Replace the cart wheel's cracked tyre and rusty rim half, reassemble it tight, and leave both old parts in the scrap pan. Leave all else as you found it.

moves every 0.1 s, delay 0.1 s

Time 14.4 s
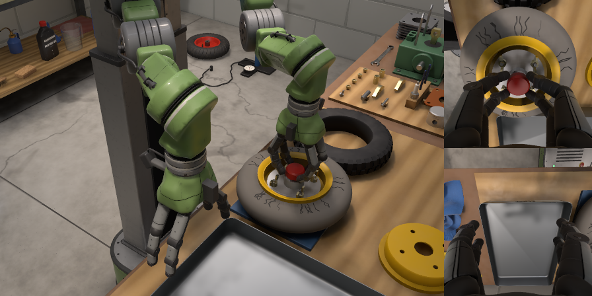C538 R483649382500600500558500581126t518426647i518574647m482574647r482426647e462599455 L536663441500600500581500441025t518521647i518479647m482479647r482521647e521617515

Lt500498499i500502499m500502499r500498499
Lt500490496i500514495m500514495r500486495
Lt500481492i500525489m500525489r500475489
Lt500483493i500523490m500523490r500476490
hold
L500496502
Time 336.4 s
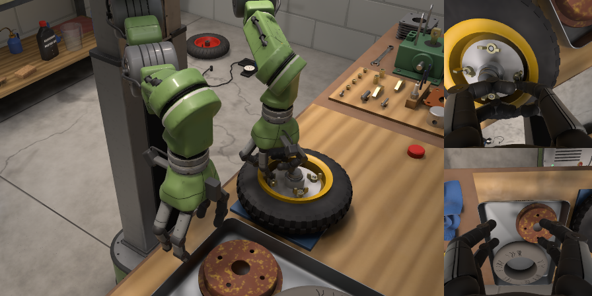C538 R484648382500600501559500581072t519456647i518544647m482544647r482456647e463610452 L524667441500600500401500484000t500502647i518489608m482489608r482511608e516599518

L509500497500562500500
L508499495500562500500t501494498
L506499492499562500500
L503499491499562500500t501493498
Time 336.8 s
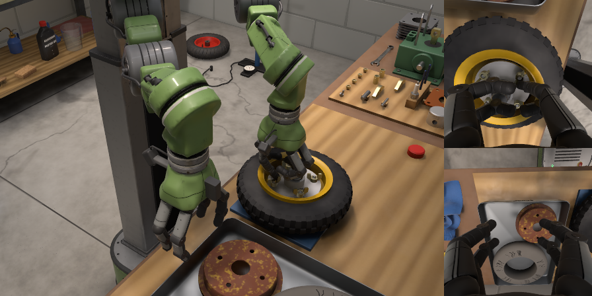C538 R484648382500600500559500581072t519456647i518544647m482544647r482456647e463609452 L527667441500600500423500564000t500504648i518489608m482489608r482511608e517601517

L499499491499562500500t501492497
L496498491499563500500
L493498493499563500500t501493497
L492497494499554500500
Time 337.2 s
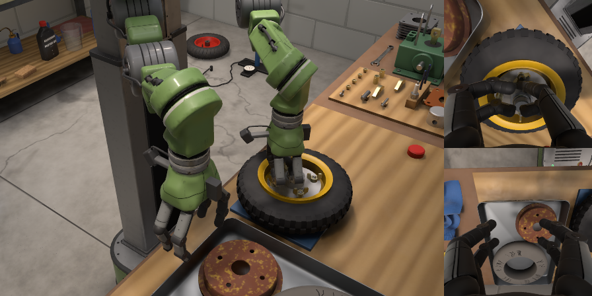C538 R485648382500600500559500581072t519456647i518544647m482544647r482456647e463609452 L528668437500600500499500600000t500501647i518489608m482489608r482511608e517603514

L493492497500514500500t501494498
L495487500500470500500e499493497
L496488503499445500500e499493502
L497494507500439500500t500501500e499495505
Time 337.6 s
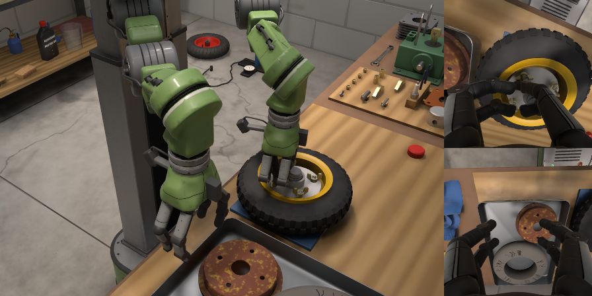C538 R485648382500600501559500581072t519456647i518544647m482544647r482456647e463609453 L526665435500600500523500597000t500496645i518489608m482489608r482511608e517602512

L497497508500439500500t499504501
L496499509500439500500t499505502
L496499508500439500500
L496499508500439500500
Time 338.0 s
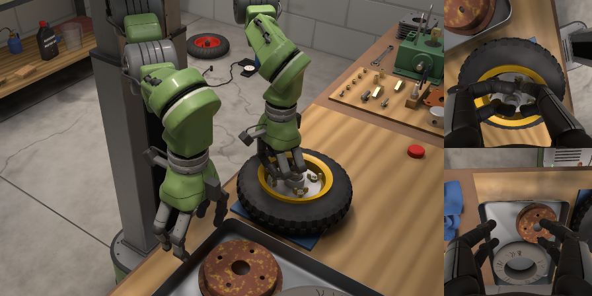C538 R484648382500600501559500581072t519456647i518544647m482544647r482456647e463609453 L524664438500600500441500581000t500498646i518489608m482489608r482511608e516600515

L496500508500439500500
L496502508500438500500
L498507506500438500500
L500510503500446500500e500505500
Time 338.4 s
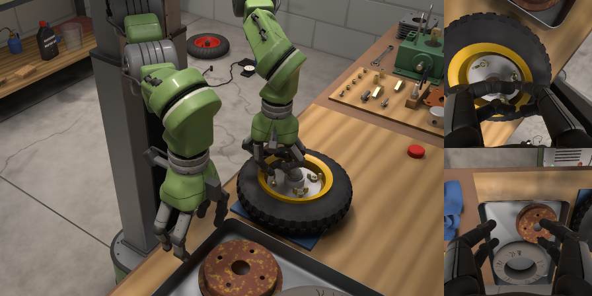C538 R484648382500600501559500581072t519456647i518544647m482544647r482456647e463609453 L523664441500600500400500508000t500500647i518489608m482489608r482511608e515597518

L504508503500487500500
L508503504500531500500
L510499503500556500500
L510500501500561500500
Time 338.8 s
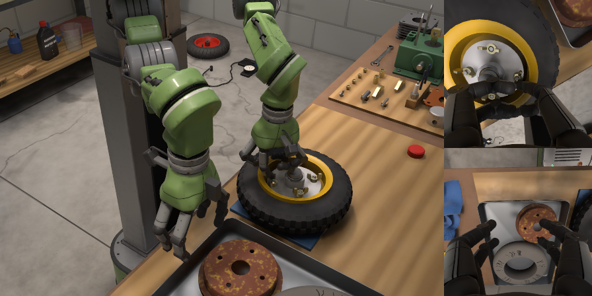C538 R484648382500600500559499581072t519456647i518544647m482544647r482456647e463609452 L524667441500600500401500484000t499503648i518489608m482489608r482511608e516599518

L509499497499563500500t501496498
L508500494499563500500t501495498
L506499492500562499500t501493497
L503499491500562499500
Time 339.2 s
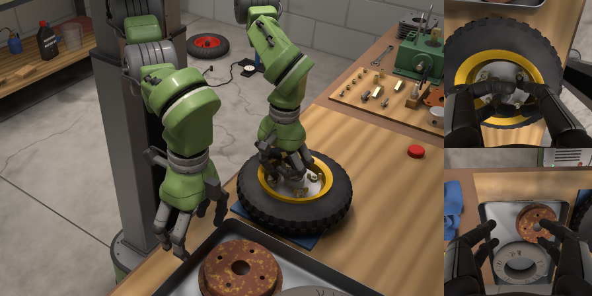C538 R484648382500600500559500581072t519456647i518544647m482544647r482456647e463609452 L527667440500600500424500564000t500504648i518489608m482489608r482511608e517602517

L499499491500562500500t501492497
L496498491499562500500t502492497
L493498493499562500500
L492497495499554500500
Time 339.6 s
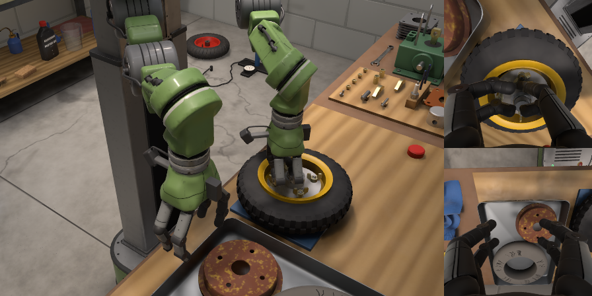C538 R485648382500600500559500581072t519456647i518544647m482544647r482456647e463609452 L528668437500600500510500600000t500501647i518489608m482489608r482511608e517604513

L493492497500514500500t501494498
L495488499500470500500e499493497
L496490504500445501500e499494501
L497494508500440500500t500503501
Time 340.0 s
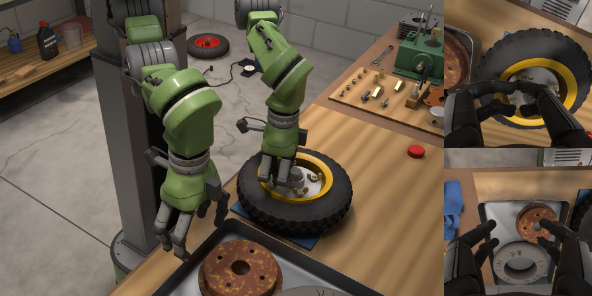C538 R484648382500600500559500581072t519456647i518544647m482544647r482456647e463609453 L526665435500600500522500597000t501495645i518489608m482489608r482511608e516603512

L497497509500439500500t499505502
L497499508499442500500
L498500505499462500500
L499500503500485500500
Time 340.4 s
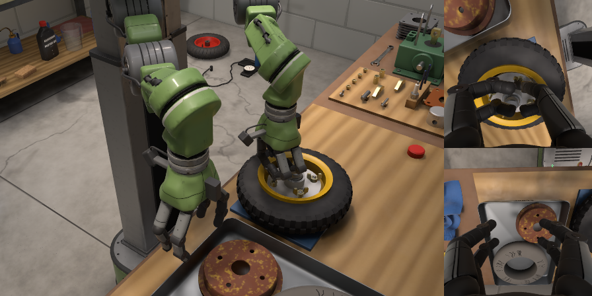C538 R484648382500600500559500581072t519456647i518544647m482544647r482456647e463609453 L525664438500600500442500582000t500499646i518489608m482489608r482511608e516600515

Lt500501500
hold
L499499502500496500500
L498498504500476500500
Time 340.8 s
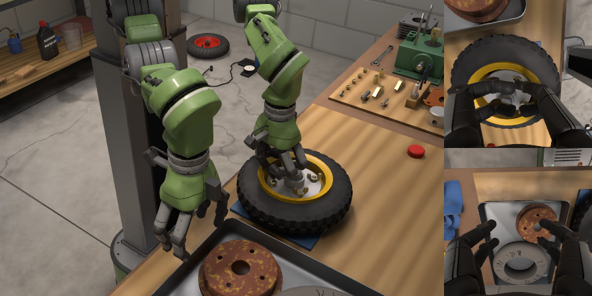C538 R484648382500600501559500581072t519456647i518544647m482544647r482456647e463609453 L524664438500600500432500573000t500500647i518489608m482489608r482511608e516600515

L497499507500454500500
L496500509500442500500
L496502508500439500500e498497506
L498507506500439500500
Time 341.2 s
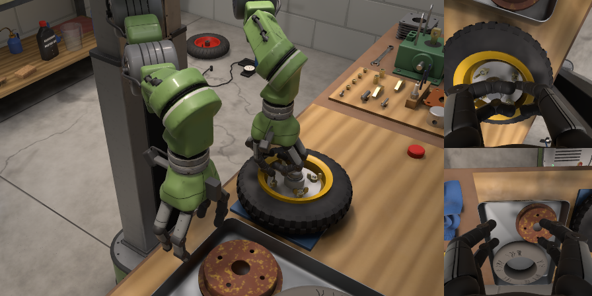C538 R484648382500600500559500581072t519456647i518544647m482544647r482456647e463609453 L523664440500600500404500529000t500500647i518489608m482489608r482511608e515598517

L500510503500446500500
L503508503500483500500
L507502504499523500500
L509500503499546500500
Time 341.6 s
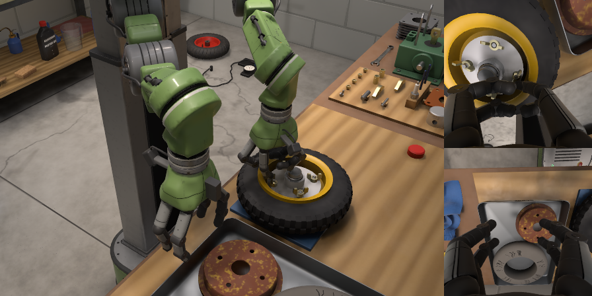C538 R484648382500600501559500581072t519456647i518544647m482544647r482456647e463609453 L523667441500600500406500466000t500501647i518489608m482489608r482511608e515597518

L509500502500552499500t500497499
L509500499500553499500
L508500497500553500500t501494498
Re500499499 L507500495500552500500t501493498e503508493
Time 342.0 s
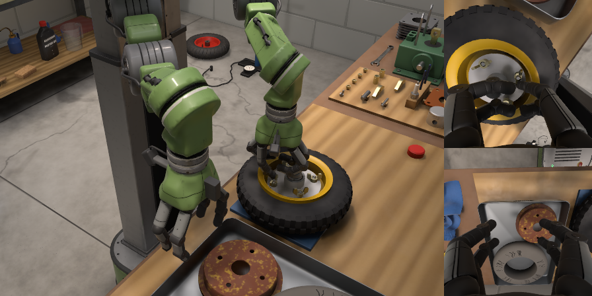C538 R484648382500600500559500581072t519456647i518544647m482544647r482456647e463609453 L526667441500600500405500533000t499504648i518489608m482489608r482511608e516600518

L506500494500552500500t501492497
L504499492500552500500t501491497
L502498491499549500500t502489496
L501499494499533500500
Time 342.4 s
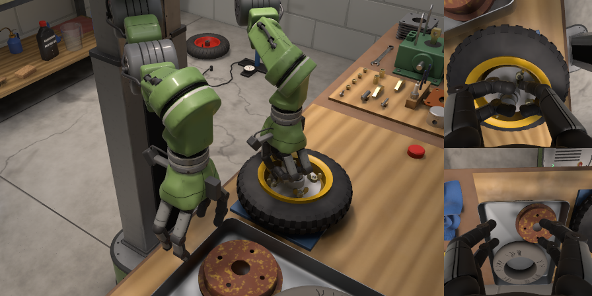C538 R484648383500600500559500581072t519456647i518544647m482544647r482456647e463609453 L528667439500600500451500587002t499507649i518489608m482489608r482511608e517602516

hold
L500499497t502486495
Lt501485494
Lt501484493
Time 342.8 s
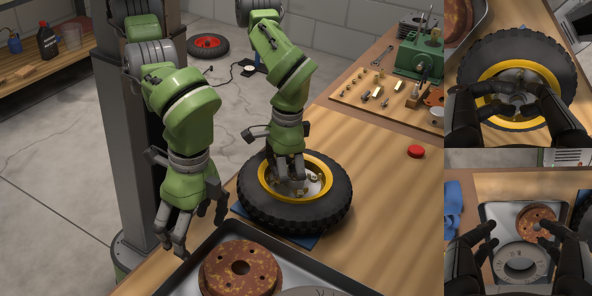C538 R484648383500600500559500581072t519456647i518544647m482544647r482456647e463609452 L528667439500600500478500598003t500508650i518489608m482489608r482511608e518603515

L500499497499497500500t502483493
L500499500499482500500t502482492
L500499502499466500500t502481492
L500499503499456499500t502480491
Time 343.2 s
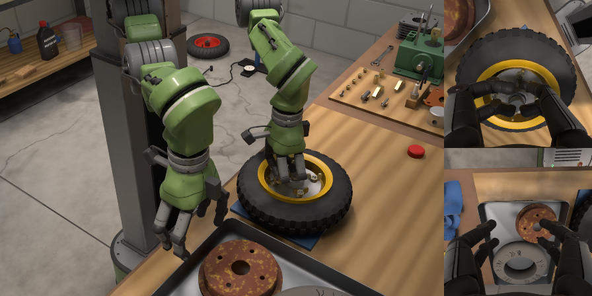C538 R484648383500600500559500581072t519456647i518544647m482544647r482456647e463609452 L528667439500600501469499595001t500506649i518489608m482489608r482511608e518603515

L499496503499457499500t502481491
L500488502499472500500t502481491
L503479498499487500500
L513478490499491500500
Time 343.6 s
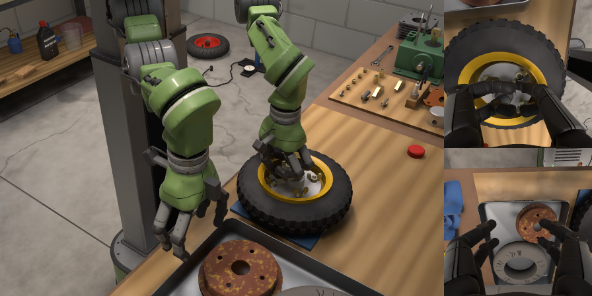C538 R484648382500600500559500581072t519456647i518544647m482544647r482456647e463609452 L528667441500600501425500567000t500497645i518489608m482489608r482511608e517601517

L522486486500488500500t499507504
L526492483500487500500t498512506
L524497485500488500500t498513506
L514507492t499508503
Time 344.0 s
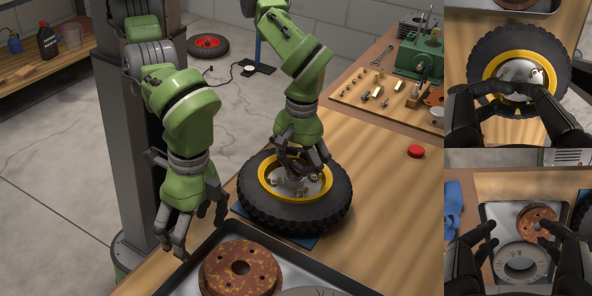C538 R484648382500600500559500581072t519456647i518544647m482544647r482456647e463609453 L535660435500600500416500554000t501492643i518489608m482489608r482511608e521595511

L505513498499497500500
L500515502t500502501
L500511502499504499500
L502507499499522499500
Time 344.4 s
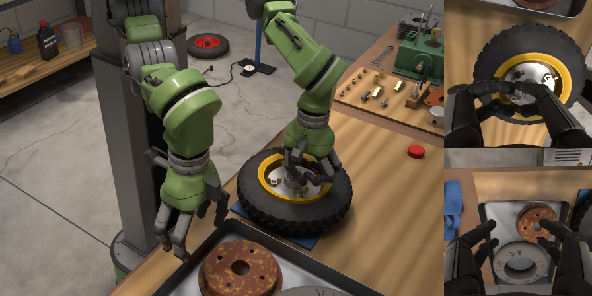C538 R484648382500600500559500581072t519456647i518544647m482544647r482456647e463609453 L539665432499600500413499548000t500499646i518489608m482489608r482511608e523595508

L505502496500542500500
L506499494500554500500
L504498493500556500500
L501499493499556500500t501497499
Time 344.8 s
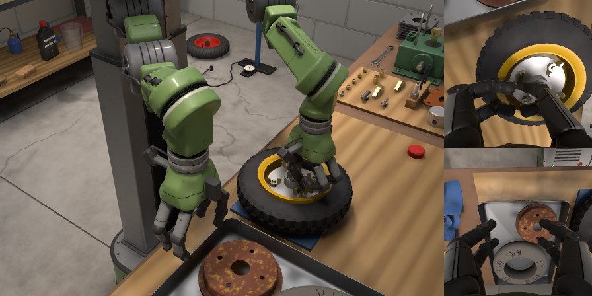C538 R484648382500600500559500581072t519456647i518544647m482544647r482456647e463609453 L541666431500600500446500584000t500502648i518489608m482489608r482511608e524596506

L499499493499556500500
L497499494500557500500t501495498
L495499494500557500500
L492499495500556500500t501494498
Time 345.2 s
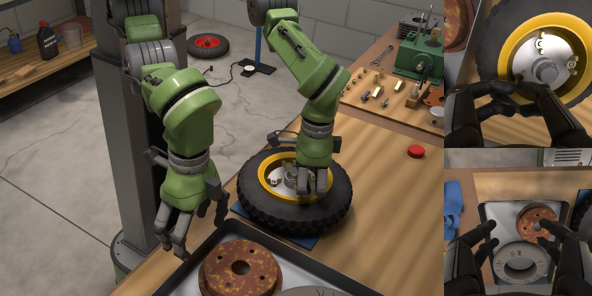C538 R484648382500600500559500581072t519456647i518544647m482544647r482456647e463609453 L541667428500600500522500598000t500503648i518489608m482489608r482511608e524597503

L491499496499556500500
L490499499499557501500t501494498
L490499501500557501500
L490499504500556500500
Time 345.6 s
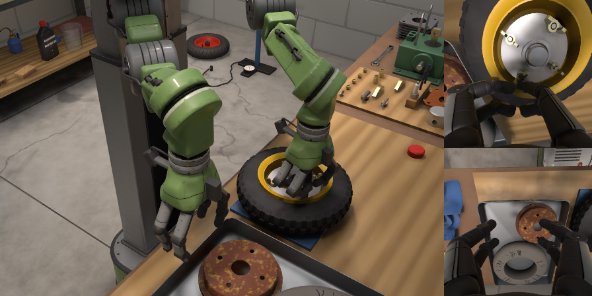C538 R485648382500600501559500581072t519456647i518544647m482544647r482456647e463609453 L538667426500600500585500553000t500501647i518489608m482489608r482511608e523599502

L491499506500556500500t501495498
L492499508500557500500
L494498509500549500500
L496493507500510500500t501495497
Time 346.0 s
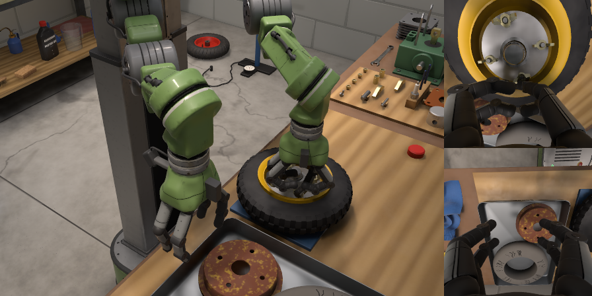C538 R484648382500600501559499581072t519456647i518544647m482544647r482456647e463609453 L535667427500600500597500476000t500501647i518489608m482489608r482511608e522602504

L498488505500466500500
L502488504500442500500t501495498
L505493505500436500500t500501501
L507497505500436500500t499503502
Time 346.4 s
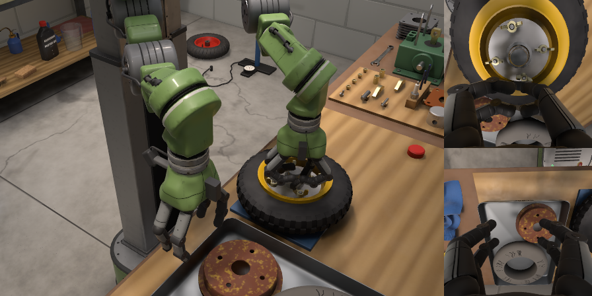C538 R484648382500600500559500581072t519456647i518544647m482544647r482456647e463609453 L535663429500600499600500500000t501496644i518489608m482489608r482511608e521601505

L507499505500436500500t499504502
L507500505500436501500
L507499505500436500500
L507499505500436500500
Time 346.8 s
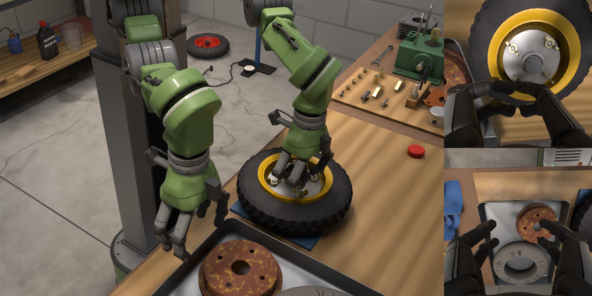C538 R484648382500600501559500581072t519456647i518544647m482544647r482456647e463609453 L538663430500600500562500578000t500499647i518489608m482489608r482511608e522598506

L506501505500437500500
L503507504499437500500
L501512502500445500500
L501510498500486500500
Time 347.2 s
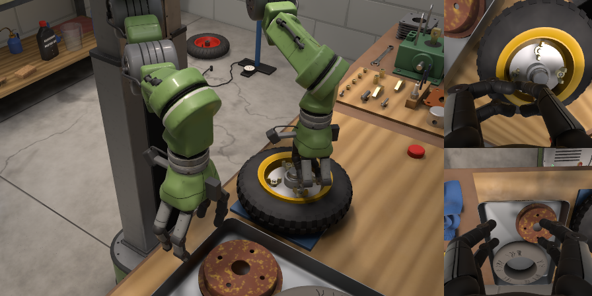C538 R484648382500600500559500581072t519456647i518544647m482544647r482456647e463609453 L540664431500600500478500598000t500499647i518489608m482489608r482511608e524594507

L503502493499532500500
L501499491499558500500
L498499491500563500500
L495499493500564500500t501497499
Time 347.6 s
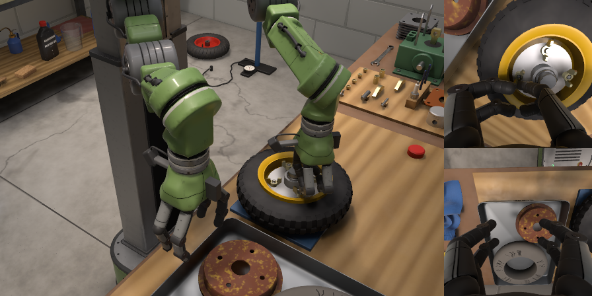C538 R484648382500600500559500581072t519456647i518544647m482544647r482456647e463609453 L541667429500600500498500600000t499503648i518489608m482489608r482511608e524594504

L493499494499564500500t501496498
L491499496499564500500t501495498
L489499499499564500500
L488499502500565500500t501494498
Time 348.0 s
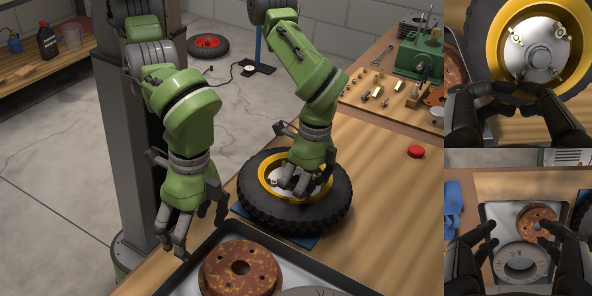C538 R485648382500600500559500581072t519456647i518544647m482544647r482456647e463609453 L539667426500600500576500565000t500503648i518489608m482489608r482511608e524596502

L489499505500565500500
L491499507500564500500t501494498
L493498509500556500500t501494498
L495493508500515500500t501494497
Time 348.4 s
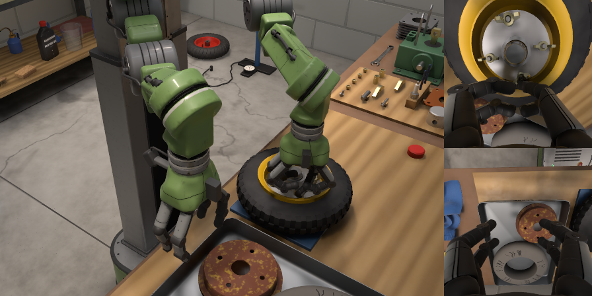C538 R484648382500600501559499581072t519456647i518544647m482544647r482456647e463609453 L536667427500600500598500481000t500502647i518489608m482489608r482511608e522600504

L498487506500469500500t501493497
L501488505500443500500
L505493505500437500500
L507498505500436501500t500503502
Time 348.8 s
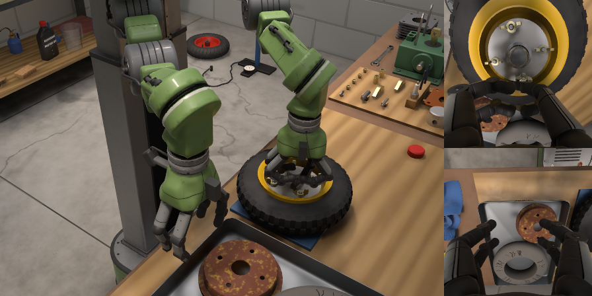C538 R484648382500600501559500581072t519456647i518544647m482544647r482456647e463609453 L535663429501600499600499500000t501496645i518489608m482489608r482511608e521599505

L507499504500440501500t500504502
L504499503500461500500t500504502
L501498502500484500500
hold
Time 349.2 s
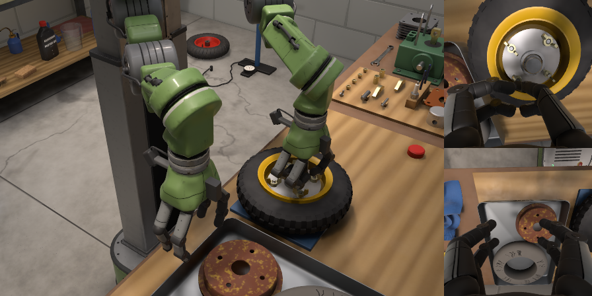C538 R485648382500600501559500581072t519456647i518544647m482544647r482456647e463609453 L538663430500600500572500570000t501499646i518489608m482489608r482511608e522596506

hold
L502499503500476500500
L505500505500451500500
L507501506500438500500e503497502
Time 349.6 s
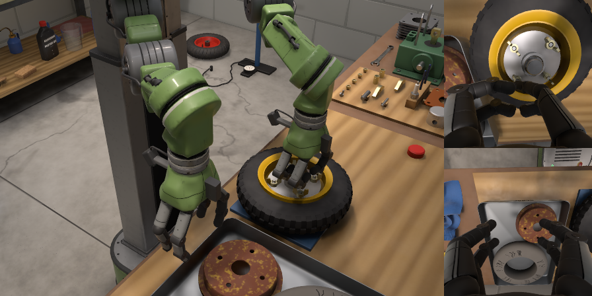C538 R484648382500600500559500581072t519456647i518544647m482544647r482456647e463609453 L538663430500600500561500579000t501499647i518489608m482489608r482511608e522595506

L507502505500436500500e503500502
L504507504500436500500e502502500
L502511502500444499500e501505498
L501509498500486499500
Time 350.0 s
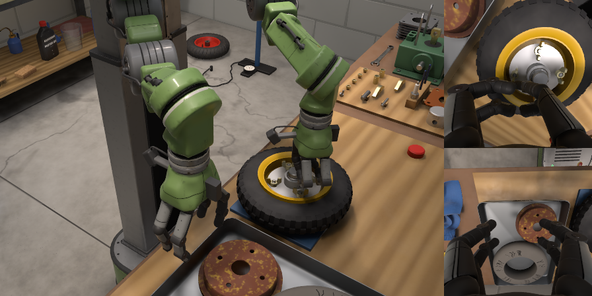C538 R484648382500600500559500581072t519456647i518544647m482544647r482456647e463609453 L540665431500600500468500595000t501499647i518489608m482489608r482511608e524595507

L502503493500532500500
L501498491499558500500
L498499491499564500500t500498499
L495500492500565500500t500497498
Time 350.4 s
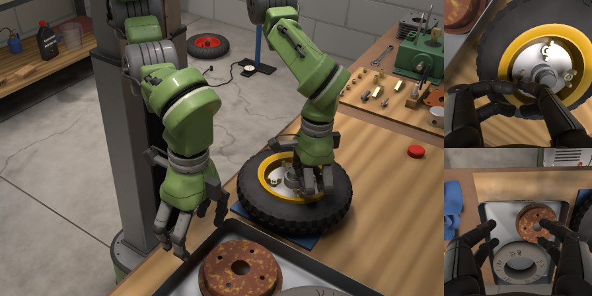C538 R484648382500600500559500581072t519456647i518544647m482544647r482456647e463609453 L541667429500600500497500600000t500503648i518489608m482489608r482511608e524596504

L492499494500565500500t500496498
L490499496500564500500t500495498
L489499499500564501500t500494498
L489499502500564501500t501493498
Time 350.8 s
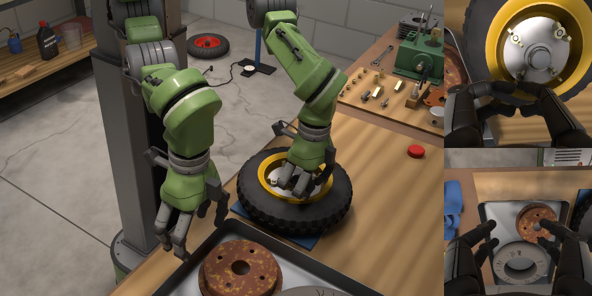C538 R485648382500600500559500581072t519456647i518544647m482544647r482456647e463609453 L539667426501600500577499564000t500503648i518489608m482489608r482511608e523598502

L490499505499564500500
L491499508499565500500t501493497
L492498509500557500500t501493497
L495493508501515500500
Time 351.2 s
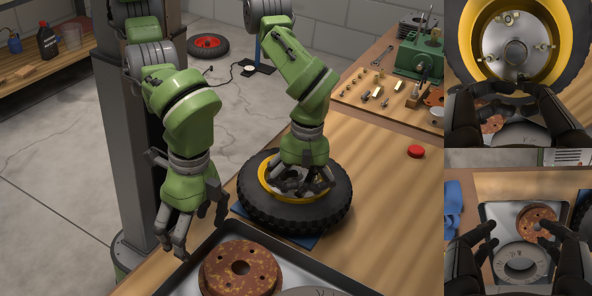C538 R484648382500600501559499581072t519456647i518544647m482544647r482456647e463609453 L536667427500600499598500481000t499502647i518489608m482489608r482511608e522602504

Re501499498 L498488505500469500500e500498500
L502489505500442500500e502495500
L505494505500437500500t501501501e503495499
L507497505500436500500t500504502
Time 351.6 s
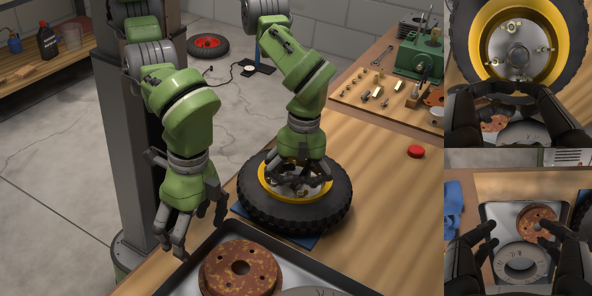C538 R484648382500600501559500581072t519456647i518544647m482544647r482456647e463609453 L535664429500600500600500500000t500495645i518489608m482489608r482511608e521602506

L507499505500436500500
L507499505500436500500
L506499505500437500500
L506500505499437500500t500501500
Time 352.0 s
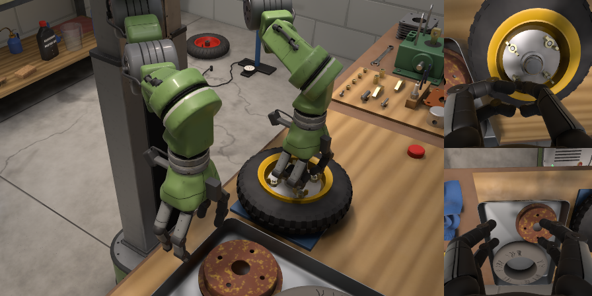C538 R484648382500600501559499581072t519456647i518544647m482544647r482456647e463608453 L538663430501600500562500578000t500499647i518489608m482489608r482511608e522600506

L506502505499436500500
L504507504500436500500
L502511502500445500500
L502508497500486500500
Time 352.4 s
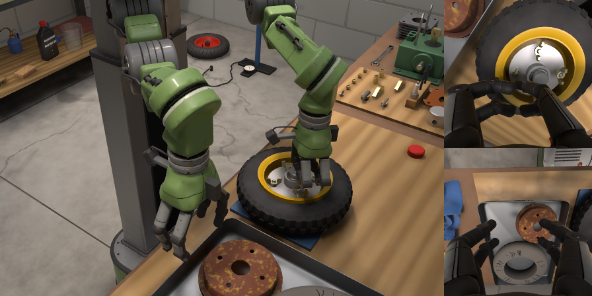C538 R484648382500600500559500581072t519456647i518544647m482544647r482456647e463608453 L540665431500600500478500597000t500500647i518489608m482489608r482511608e523597507

L502504493500532500500
L501499491499558500500
L498499492499564500500
L495499493499565500500t500496499
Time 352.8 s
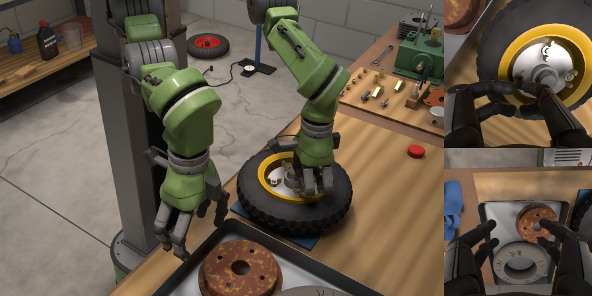C538 R484648382500600500559500581072t519456647i518544647m482544647r482456647e463608453 L541667429500600500497500600000t500503648i518489608m482489608r482511608e524596504

L492499494500565500500
L490499496500564500500t500495498
L489499498500564500500t501494498
L489499502500564500500
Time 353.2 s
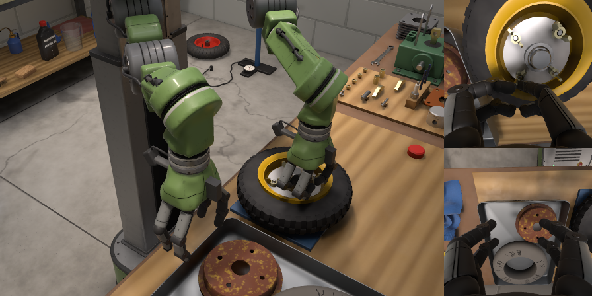C538 R485648382500600500559500581072t519456647i518544647m482544647r482456647e463608453 L539667426500600500577500564000t499503648i518489608m482489608r482511608e523597502

L489499505500565500500t501493498
L491500508500565501500t501493497
L492499509500556501500t501493497
L495493508500515500500
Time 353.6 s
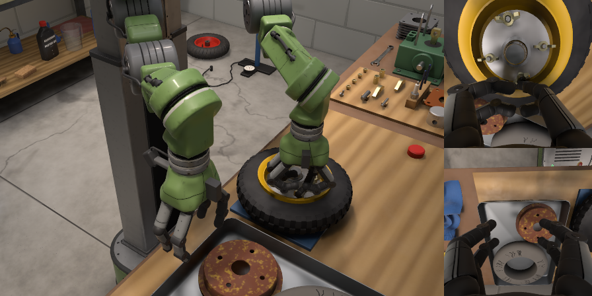C538 R484648382500600501559499581072t519456647i518544647m482544647r482456647e463608453 L536667427500600500598500480000t500502648i518489608m482489608r482511608e522601504

L498488506500469500500e499498501
L502488505500443500500t501495498e501495499
L505493505500437500500t501500500
L506497505500436500500t500504502
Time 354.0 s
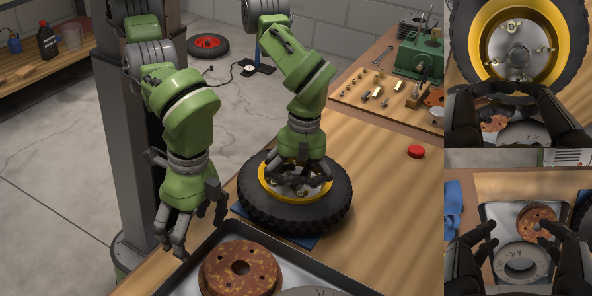C538 R484648382500600501559499581072t519456647i518544647m482544647r482456647e463608453 L535664429500600499600500500000t501496645i518489608m482489608r482511608e521602506

L507499505500436500500
L507499505500436500500
L507499505500436500500
L506500505500437500500
